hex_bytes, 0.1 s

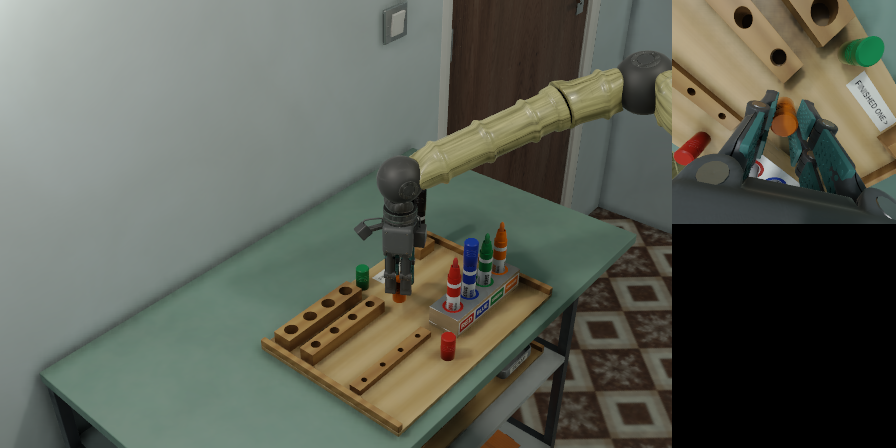R 93 1019 1315, 0 100 0, 21 0 98, 24. Camera 1105, -2 56 83, 100 3 0

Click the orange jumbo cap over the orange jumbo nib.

7A983A6F5800800800DF1
